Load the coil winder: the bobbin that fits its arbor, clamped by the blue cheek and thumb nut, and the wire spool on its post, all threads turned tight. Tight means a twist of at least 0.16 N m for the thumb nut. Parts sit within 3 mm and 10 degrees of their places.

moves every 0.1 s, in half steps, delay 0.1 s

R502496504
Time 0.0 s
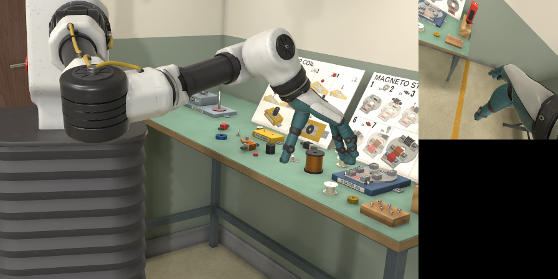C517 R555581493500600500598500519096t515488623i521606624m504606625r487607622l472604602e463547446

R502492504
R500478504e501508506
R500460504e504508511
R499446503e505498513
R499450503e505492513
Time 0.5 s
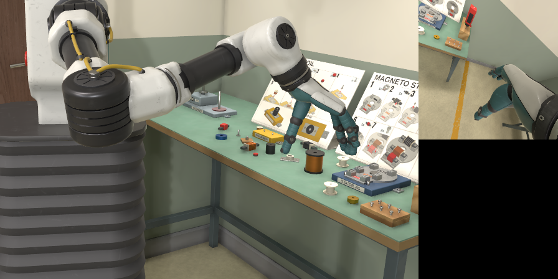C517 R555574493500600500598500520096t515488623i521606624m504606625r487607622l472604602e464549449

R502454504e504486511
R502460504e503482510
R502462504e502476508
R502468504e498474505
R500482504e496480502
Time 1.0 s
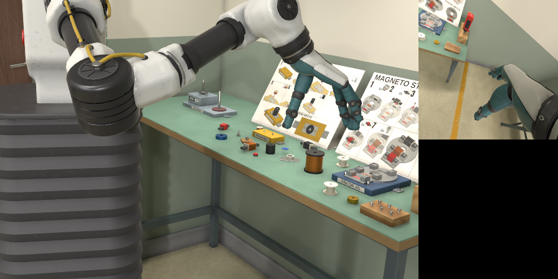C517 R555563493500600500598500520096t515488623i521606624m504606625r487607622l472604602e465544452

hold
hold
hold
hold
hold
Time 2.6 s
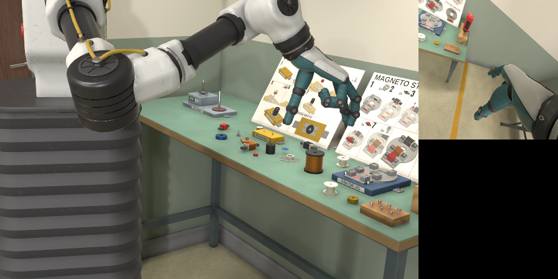C517 R556564494500600500598500519093t515492624i523599626m506601625r490540567l479539560e466548454

R529546532500496500500t500512500i501489500m500488500
R536558540498496501500t500511500i501491500m500488500
R539572547498496501500t500506500i500495500m500494500
R545584553497494499500t500506500i500496500m500495500
R549592555499494498500t500505500r500500499l500500499
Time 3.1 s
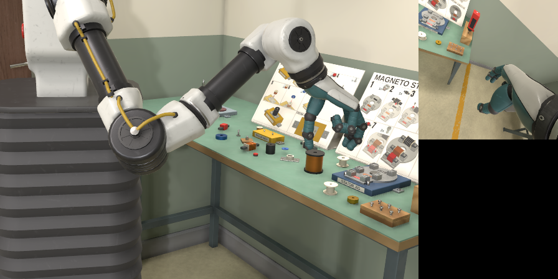C517 R566581504500600500597500524063t515507624i524585626m506586625r490540567l479539560e477576485

R551594556499494498500t501517499i499493500m500492499r500500497l500501498
R551596556499494498500t500505500i500498500m500497500r500500499l500501500
R551596556499494498500t500497500i500501500m501500500r500500501l500500501
R548590551497494499500
R543578545499496498500m500502500
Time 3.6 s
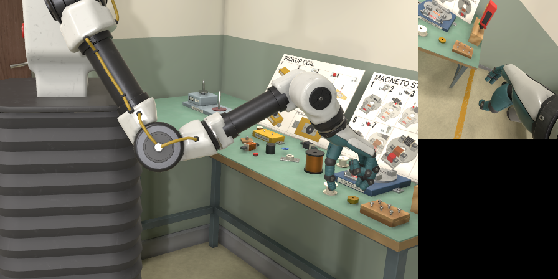C517 R580608519499600500596501529056t515512624i524583626m507583625r490540566l478539560e482583511

R534562536499496498500
R520540523
R511522512
R506508506
R502502504501500497500
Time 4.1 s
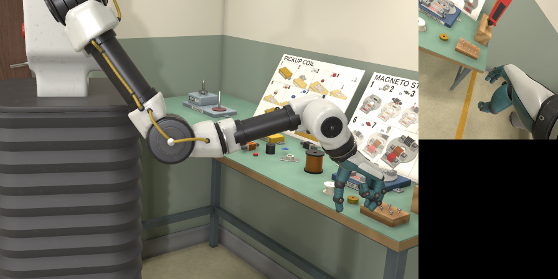C517 R586619525499600500595501531058t515510624i524583626m506584625r490540566l478539560e485582519

hold
hold
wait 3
R496494502
R495492503
hold
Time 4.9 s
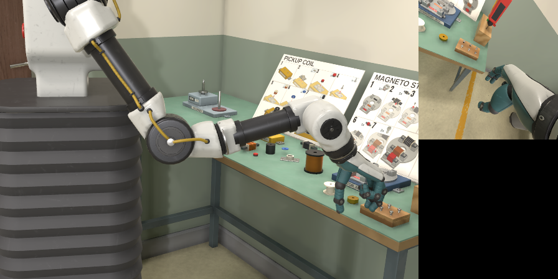C517 R586619525500600500595500531058t515510624i524583626m506584625r490540566l478539560e485582518

hold
hold
B503505504
B510515514
B518527525
B525538534
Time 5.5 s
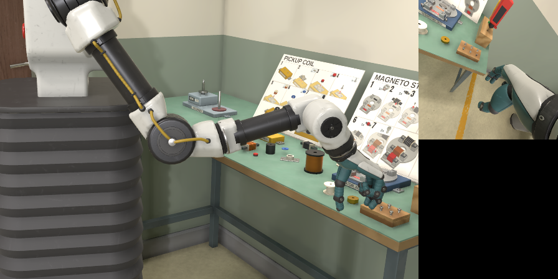C517 R588618533500600501594499534058t515510624i524583626m506584625r490540566l478539560e489582528

B529545539
B530546541
B528543538
B522535531
B515524522
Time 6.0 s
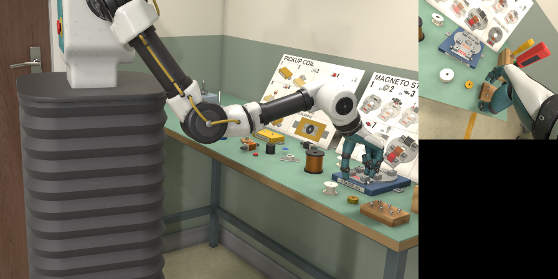C517 R602619585500600500588501547058t515510624i524583626m506584625r490540566l478539560e504582562

B507511511
B506507508
B513513515
B524523525
B532532534
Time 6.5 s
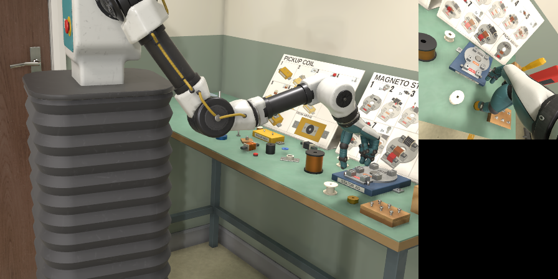C517 R604618601500600501585499552058t515510624i524583626m506584625r490540566l478539560e510582577

B537538540
B538540542
B534536538
B527529531
B518519521
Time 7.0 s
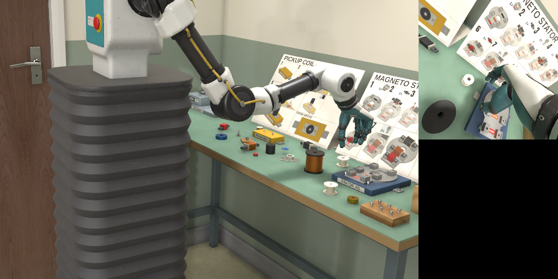C517 R613619655500600499577501564058t515510624i524583626m506584625r490540566l478539560e521582612

B508508510
hold
hold
hold
hold
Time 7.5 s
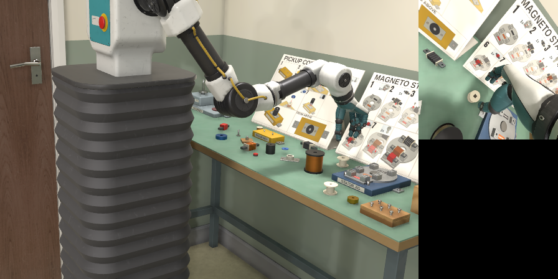C517 R612618661500600500575500566058t515510624i524583626m506584625r490540566l478539560e522582616

hold
hold
hold
hold
hold
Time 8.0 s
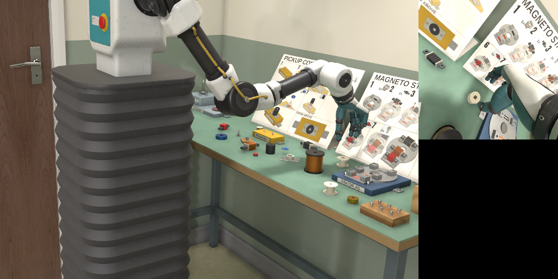C517 R613618663500600500575500566058t515510624i524583626m506584625r490540566l478539560e522582617

R496510497
R494526497
R493538495
R494540494
R494534494
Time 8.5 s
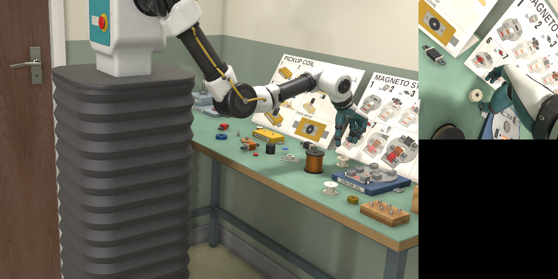C517 R612625661500600500575500566058t515510624i524583626m506584625r490540566l478539560e521583616

R496522497
R497508499
R496502502
hold
hold
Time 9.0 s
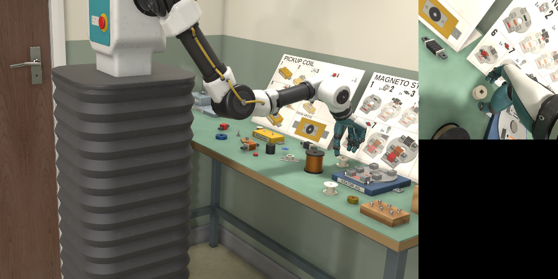C517 R612630661500600500575500566058t515510624i524583626m506584625r490540566l478539560e520584616

hold
R498504501t500506500i500495500m500495500
R497510504499498498500
R497514506m500495500
R497516504t500504500i500495500m500495500
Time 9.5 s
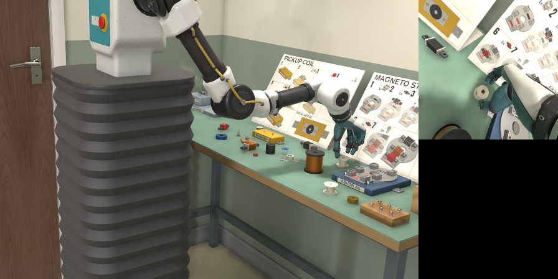C517 R612633661500600500575500567048t515516624i524579626m506579625r490540566l478539560e520584616

R498512501500500500500t500504500i500495500m500495500
R497506499i500494500m500495500
R497502499t500504500i500494500m500495500
Rt500504500i500494500m500495500
R498498501t500504500i500494500m500495500
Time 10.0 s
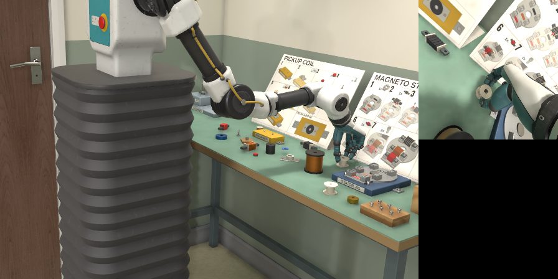C517 R612635661500600500575500567035t515521624i524570626m506571625r490540566l478539560e520584617

Rt500499500i500494500m500495500
Rt500503499i500498499m500499499
Rt500508499i499498499m500499499r500500498l501500498
Rt501514498i499497499m500498499r500500497
Rt501512498r500500497l501500497
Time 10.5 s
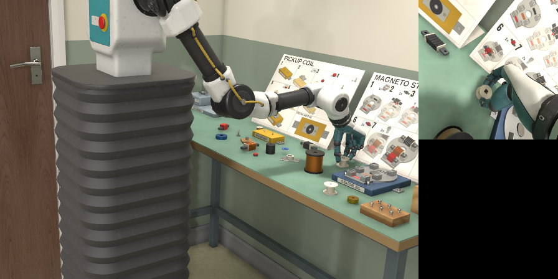C517 R612635661500600500575500567032t515522624i523569626m506570625r490540565l479539559e520584617

R496492502i500494499m500495499r500500497l501500497
R496474502500502500500i499493498r500500497
R500452504500504500500m500494498r500500497l501500498
R509428513500510500500r500500497l500500498
R518410524500518500500
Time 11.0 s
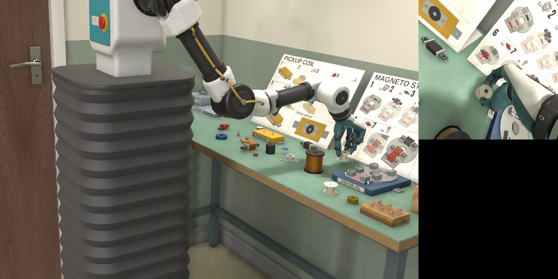C517 R613627662500600500577500564031t515522624i523568625m506569625r490540560l479539555e521583618

R523398533500524500500i500494499r500501497l500500498
R526392536500528500500
R525398534499528498500
R520416528499524498500m500496499r499501499l500501499
R513440520500516500500
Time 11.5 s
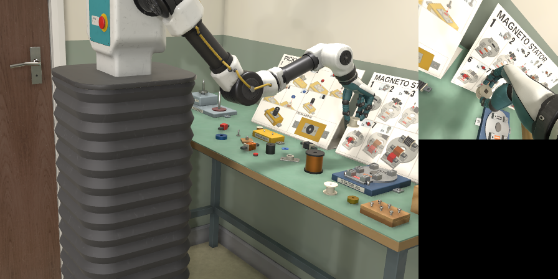C517 R620601671501600500590499544031t515522624i524568625m506569625r490541557l479539553e527574630

R507460512500510500500
R501478506r500501499l500501499
R499488503
R499492503
hold
